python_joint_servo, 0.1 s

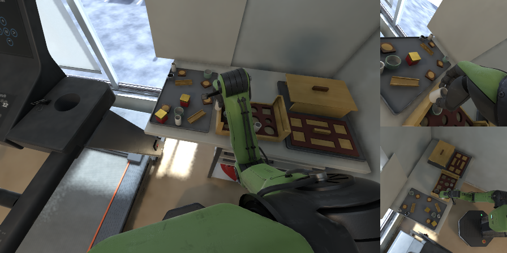R joints 20 13 123 -106 6, 512 -248 162, -1 -15 -99, 99 -16 2, 22, tips 16 27 124, 24 64 125, 6 65 125, -10 43 56. Torso joints 708. Base. Camera 118 -18 650, 52 -14 -84, -26 -97 0
arm.servo_j([0.352, 0.227, 2.142, -1.855, 0.100])
arm.gripper.move(0.022)
arm.move_thumb(0.016, 0.027, 0.124)
arm.move_index(0.024, 0.064, 0.125)
arm.move_middle(0.006, 0.065, 0.125)
arm.move_ring(-0.010, 0.043, 0.056)
torso.move(0.708)
base.move(0.000, 0.000, 0.000)

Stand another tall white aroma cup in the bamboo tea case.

arm.servo_j([0.268, 0.335, 2.213, -1.889, 0.242])
arm.gripper.move(0.008)
arm.move_thumb(0.016, 0.040, 0.121)
arm.move_index(0.023, 0.060, 0.124)
arm.move_middle(0.006, 0.057, 0.123)
arm.move_ring(-0.010, 0.042, 0.057)
